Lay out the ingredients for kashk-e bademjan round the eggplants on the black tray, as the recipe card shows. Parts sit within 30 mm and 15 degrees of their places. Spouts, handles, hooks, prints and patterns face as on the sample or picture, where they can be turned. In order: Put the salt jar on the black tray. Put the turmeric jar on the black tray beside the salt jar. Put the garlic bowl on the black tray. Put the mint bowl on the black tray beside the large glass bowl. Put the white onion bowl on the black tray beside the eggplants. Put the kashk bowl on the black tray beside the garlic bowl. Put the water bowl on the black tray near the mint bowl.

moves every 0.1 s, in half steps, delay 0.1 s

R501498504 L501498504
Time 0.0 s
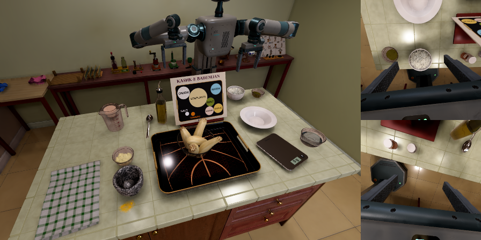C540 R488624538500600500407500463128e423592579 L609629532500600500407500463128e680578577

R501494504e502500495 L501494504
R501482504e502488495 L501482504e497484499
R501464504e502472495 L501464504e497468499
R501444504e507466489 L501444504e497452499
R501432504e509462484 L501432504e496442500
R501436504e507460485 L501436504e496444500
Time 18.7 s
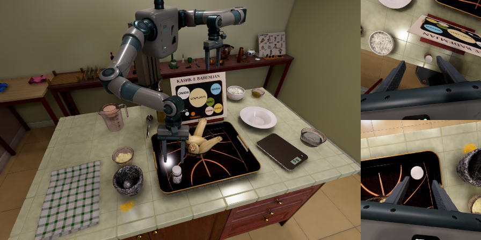C540 R489664374499597477400500504064e417594435 L550628530507599491420500440078e598563602

R416474550515500499500 L458594526487548494500
R430482543513500500500 L462596525488548496500
R444488533 L465598521488548496500
R457492527 L468600518488548496500
R470494517 L468600516488544496500
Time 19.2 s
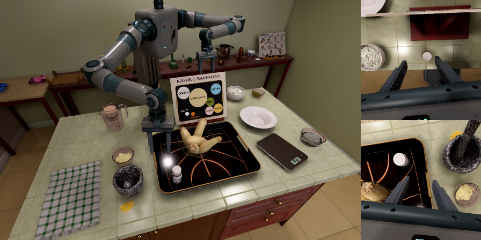C540 R476660381499599484400500504064e403587437 L542648534506598480405500470078e599578606

L468596516489540498500
L473580514491528499500
L481560511
L488536509
hold
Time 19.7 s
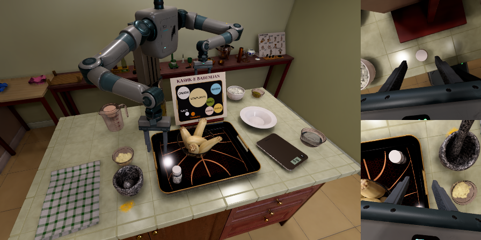C540 R473660382499599485400500504064e401586438 L538663536503597474401500488078e599590609

hold
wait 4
L500496504
L500496506
hold
hold
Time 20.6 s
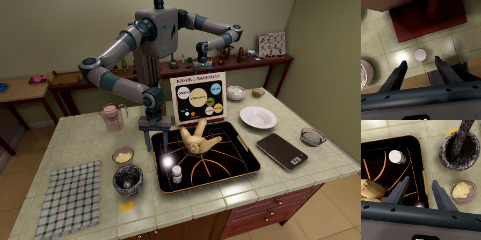C540 R474660382499599485400500504064e401586438 L537664536503597474401500488078e599590610

hold
L499498503
hold
L498508501
L500524496
L500548487500502500500
L501574480
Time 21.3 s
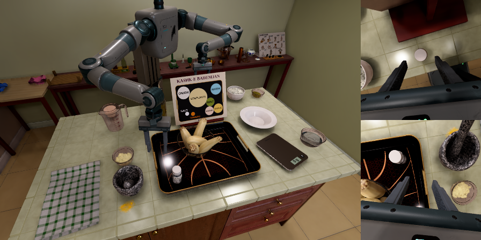C540 R473660382499599485400500504064e401586438 L537667535503597474401500489078e598593609

L502590476
L502592476
L501582480
L501566485
L499546492
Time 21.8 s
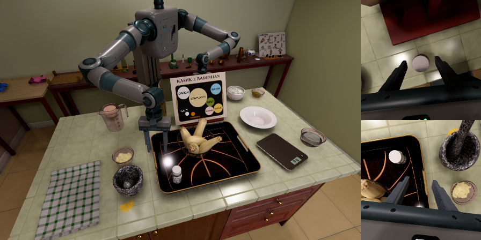C540 R474660382499599485400500504064e401586438 L538684530502597475401500489078e595604607

L500524496
hold
hold
L499498503499500498460
L499498503499500498460
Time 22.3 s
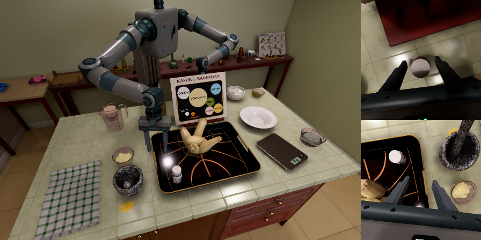C540 R473660382499599485400500504064e401586438 L538688530503597474401500489060e594606607

L499498503499500498460
L499498503500500500490
L500498504500500500490
L500498504500500500490
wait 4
L501484502
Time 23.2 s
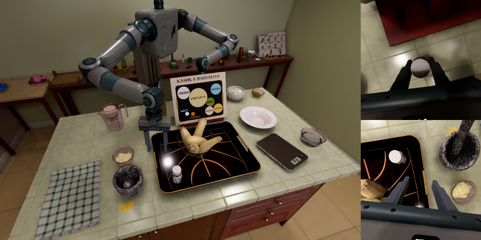C540 R474660382499599485400500504064e401586438 L538688530503597474401500489047e594606607

L503468503
L520452508
L541444513500496500500
L571434521500490500500
L593430528498486501500
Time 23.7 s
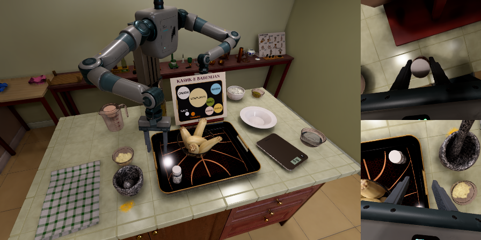C540 R473660382499599485400500504064e401586438 L543679531504597475401500487047e597599611

L612428531498480501500
L621430534500476500500
L623430534500474500500
L625430533500474500500
L625432533500474500500e517440575
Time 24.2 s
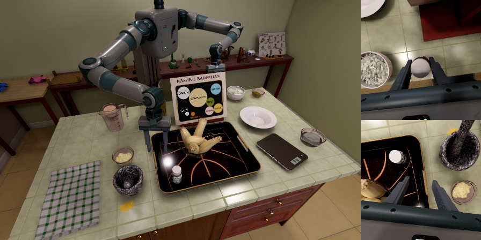C540 R474660382499599485400500504064e401586438 L567665537507597475404500472047e603587628

L626434535500474500500e512442568
L624438535499472498500
L619440535499474498500
L603448530499478498500
L586456524500482500500
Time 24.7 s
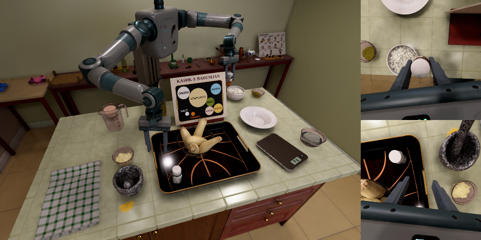C540 R474660382499599485400500504064e401586438 L592653544512597477411500455047e605577641

L564468519500484500500
L554472514500486500500
L564470517500484500500
L580464522499482498500
L603456530499478498500
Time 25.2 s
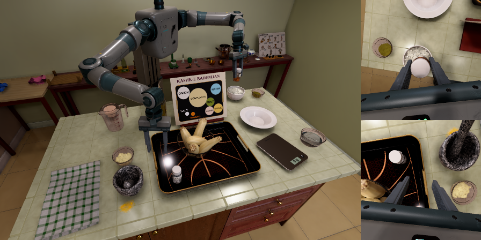C540 R473660382499599485400500504064e401586438 L605647547514597478416500445047e605573646

L617450534499476498500
L619452535500478500500
L610458532500484500500
L589468527
L565476521
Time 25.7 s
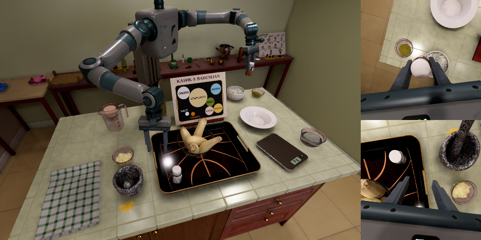C540 R474660382499599485400500504064e401586438 L628639553516597480424499435047e605569651

L537484514499498498500
hold
hold
hold
L500498504
hold
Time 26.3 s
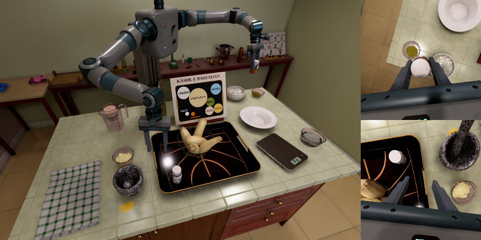C540 R473660382499599485400500504064e401586438 L633637554517597480425500434047e604569652

B500500498
B501500492
B503499483
B504499474
B506499466
B507499458
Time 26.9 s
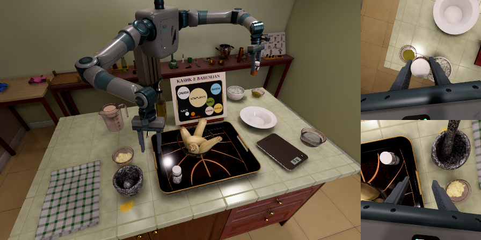C540 R462660381498599485400500510064e391586441 L631637543516597479421500439047e609569639

B508498450
L499498503 B509497442
B510497436
B511497431
B511497426
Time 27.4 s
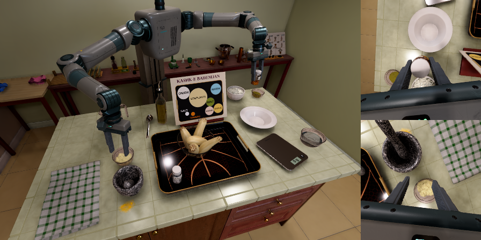C540 R420660379495599485405500530064e361586454 L619637503511597476410500457047e618569600

B512497422
B513497420
B513497418
B513496416
B513496416
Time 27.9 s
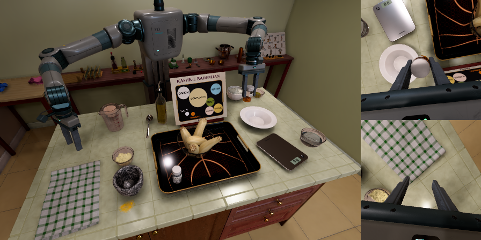C540 R361660393491599487418500557064e327586482 L588637453504597474401500485047e615569545

B513496418
B512497420
B512497423
B511497427
B511497433
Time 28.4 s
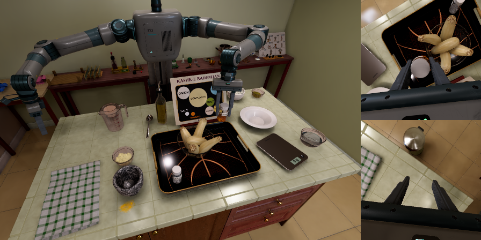C540 R309660424488599491438500579064e302586518 L543637414496597474401500515047e597569495

B510498438
B509498444
B507498451
B506498460
B505499468
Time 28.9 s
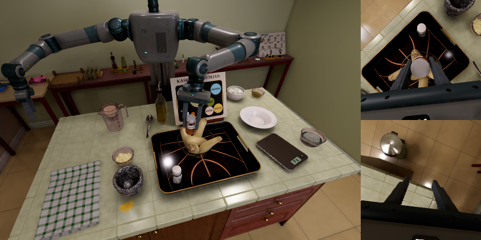C540 R279660454486599493456500590064e293586546 L506637395491597476406500535047e576569465

B504500476
B503500485
hold
hold
hold
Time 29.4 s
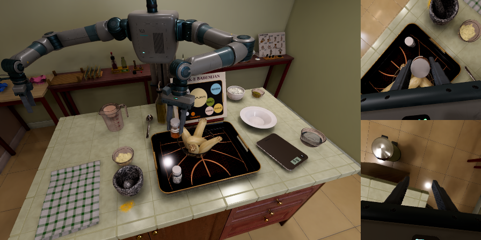C540 R271660464486599494462500592064e291586553 L494637391489597476409500541047e571569458

hold
hold
hold
hold
hold
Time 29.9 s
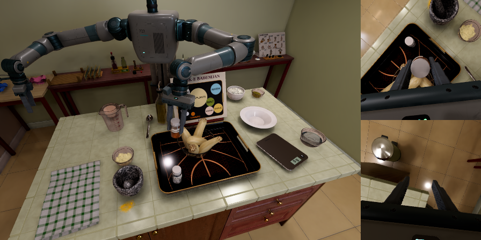C540 R271660464486599494462500592064e291586552 L494637391489597476409500541047e571569458

L510506492
L516516479
L526532461500496500500
L535546445500492500500
L551562430498486501500
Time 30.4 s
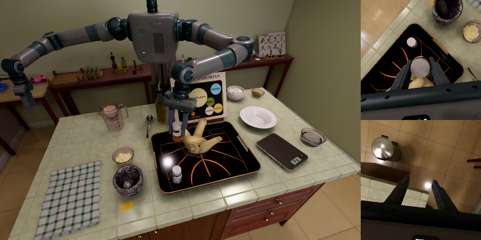C540 R271660464486599494462500592064e291586552 L497642386490597477408500539047e570571457

L563576423498482501500
L572586424498480501500
L573594431498480501500
L563598440497480499500
L551598454499484498500
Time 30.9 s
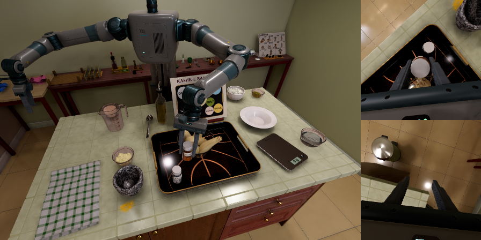C540 R271660464486599494462500592064e291586552 L510659371492597475404499527047e566581456

L534582466
L520560480
L513534489
L508516497498498501500
hold
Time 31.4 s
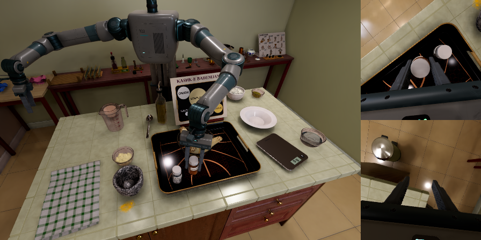C540 R271660464486599494462500592064e291586553 L515672366494597475403500523047e562587455

hold
hold
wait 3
L500496504
hold
hold
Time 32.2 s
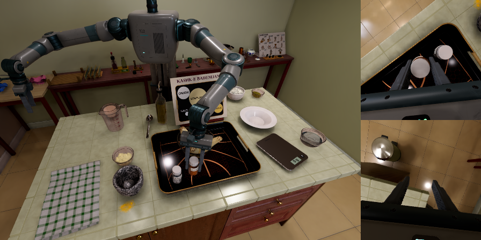C540 R271660464486599494462500592064e291586553 L514672366494597475403500522047e562588455

hold
L503510501
L503524503
L503546503
L503558503499500498500
L503560503
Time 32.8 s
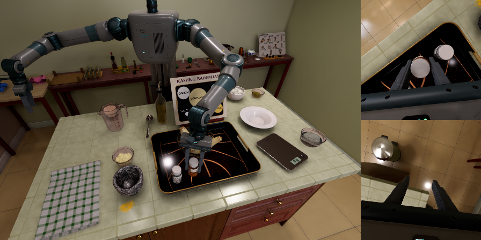C540 R271660464486599494462500592064e291586553 L514676366494597475403500522047e561591455

L503550501
L503540503
L501530504500500500517
hold
L501510504
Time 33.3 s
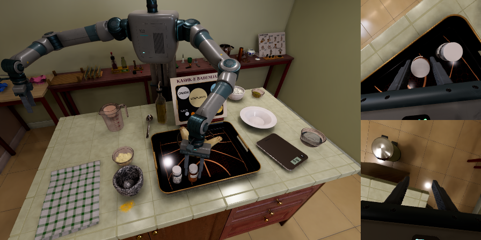C540 R271660464486599494462500592064e291586553 L515686366495597475403500522064e558595455

hold
L503500501
hold
hold
hold
L503480508
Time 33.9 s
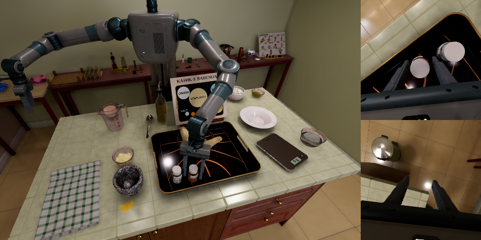C540 R271660464486599494462500592064e291586552 L514687366495597475403500522064e558596455

L505460513
L507432519
L507412525
L503408526
L493418526
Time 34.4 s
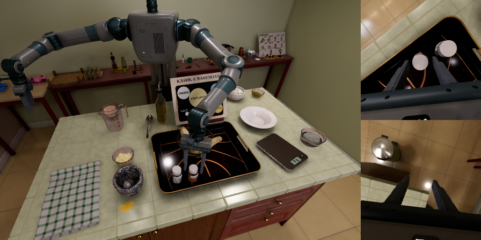C540 R271660464486599494462500592064e291586553 L515674369495597474403501522064e565589456

L465438528503498501500
L432454529504492500500
L399466533508484499500e440476469
L379474536510478498500
L367480538512472498500
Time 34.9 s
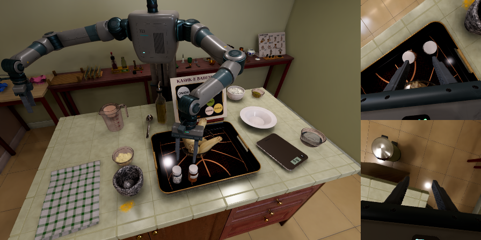C540 R271660464486599494462500592064e291586552 L501665375497597477401500515064e560583453

L363486540513470500540
L361490538513470500540
L363494538513470501540
L361504538513470501524
L361514538513470501500
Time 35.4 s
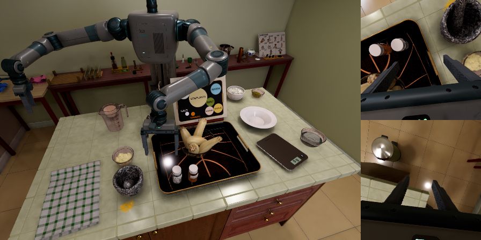C540 R271660464486599494462500592064e291586552 L473663382501599486400500494128e537582446

L361522538513470501500
L361522540513468501500
L360522543512468504500
L363522544512470504500
L368522542510474505500
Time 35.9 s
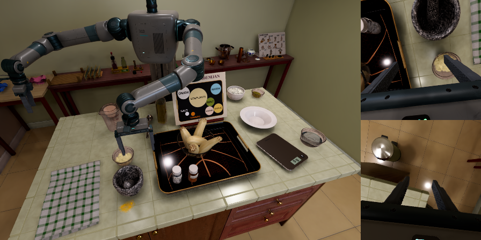C540 R271660464486599494462500592064e291586553 L444668389501600496404500473128e510587444

L382520539508480504500
L407516532
L434512524501494502500
L463506516
hold
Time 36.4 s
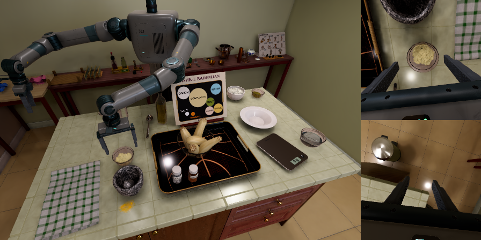C540 R271660464486599494462500592064e291586553 L425672395500600500407500464128e492590447

hold
hold
hold
L503516501502498499500
L504534500
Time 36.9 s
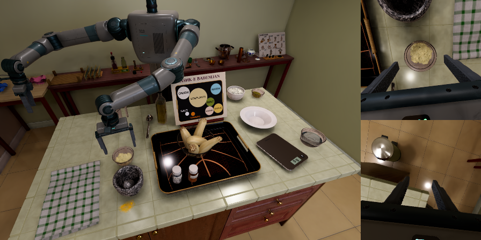C540 R271660464486599494462500592064e291586553 L424672395500600500407500464128e491590448

L504558500
L505572502
L503570503
L503556503
L503534503
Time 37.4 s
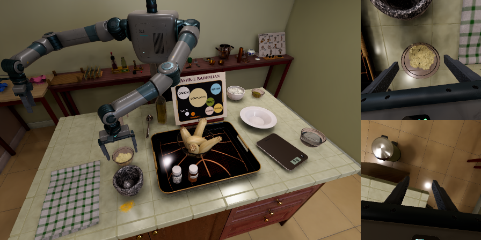C540 R271660464486599494462500592064e291586553 L425685395500600501407501463128e486598450

hold
hold
L503498503501500502460
L503498503501500502460
L503498503500500500460
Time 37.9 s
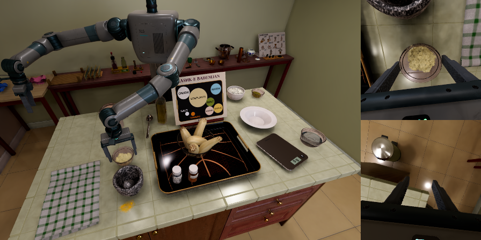C540 R271660464486599494462500592064e291586553 L425687395500600501407500463109e486599451

L503498503498500501490
L503498503498500501490
L503498503500500500490
L503498503500500500500
hold
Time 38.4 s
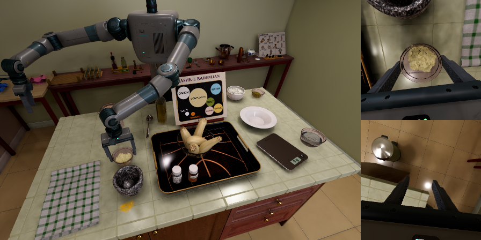C540 R271660464486599494462500592064e291586553 L425687395500600501407500463109e486599451

hold
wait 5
L506498504
hold
hold
hold
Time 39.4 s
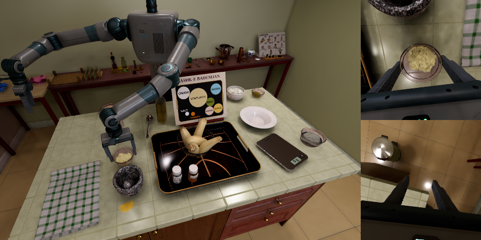C540 R271660464486599494462500592064e291586553 L425687395500600501407500463109e486599451

hold
L503482503
L505464502
L522442496
L545428490501498502500
L576420481501494502500
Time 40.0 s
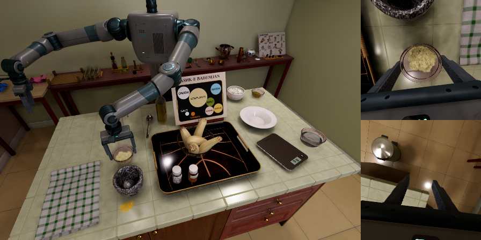C540 R271660464486599494462500592064e291586553 L427681394500600500407500463109e492595448

L599418474501488502500
L617424470500482500500
L626428466500476500500
L628434466500474500500
L630438465502472499500
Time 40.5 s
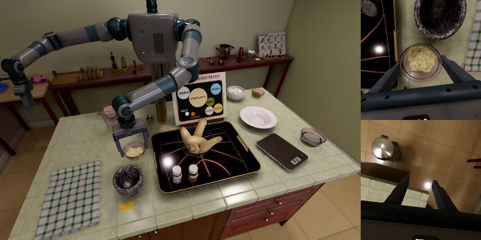C540 R271660464486599494462500592064e291586553 L450666387499600500413499452109e514586444

L632440464500472500500
L632444466500470500500
L635446467500470500500
L636450469500470500500
L638454470500472500500
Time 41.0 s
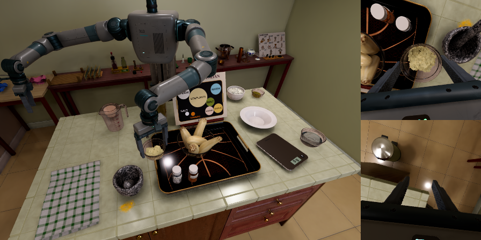C540 R271660464486599494462500592064e291586553 L476655380499600500424500435109e533580445

L640458474500472500500
L642460475500470500500
L644466479500470500500
L645474483500470500500
L646480487500470500500
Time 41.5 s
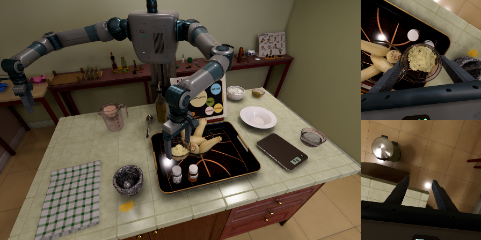C540 R271660464486599494462500592064e291586553 L504649375499600500439499421109e549576448

L647486493499470498500
L649494499499470498500
L647504506499472498500
L645514513500472500500
L644524520500470500500
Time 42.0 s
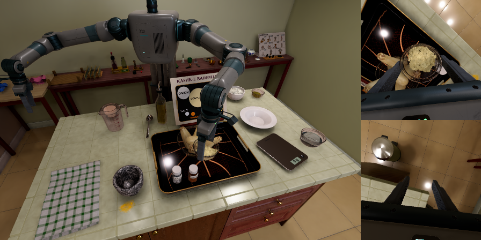C540 R271660464486599494462500592064e291586553 L533648375500600500457500410109e565576455

L640534527500470500500
L636542535500470500500
L632550541500472500500
L627556545500474500500
L622562549500476500500
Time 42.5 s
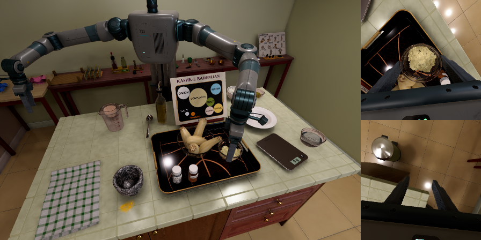C540 R271660464486599494462500592064e291586553 L560657381499600500476500403109e580580464

L613562548500482500500
L603558547500486500500
L580546539
L556534531
L530520519
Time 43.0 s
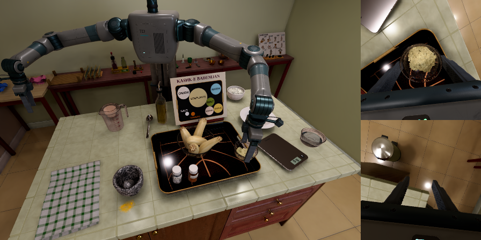C540 R272660464486599494462500592064e291586552 L579669389499600500485500401109e589585473

hold
hold
hold
L501496504
hold
L501504504
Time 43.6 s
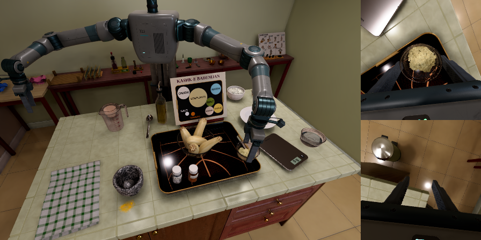C540 R271660464486599494462500592064e291586552 L581670390499600500485500401109e590586474

L501518502
L498538501499500498500
L500556500
L501564502
L501560502
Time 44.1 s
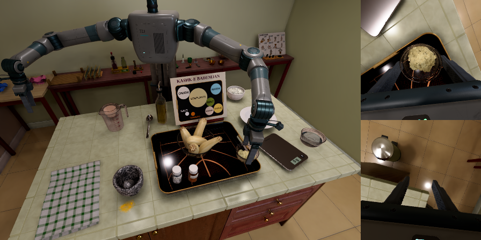C540 R271660464486599494462500592064e291586552 L581677390500600500485500401109e588590473

L501550504
L499538503
L501526504500498500511
hold
hold
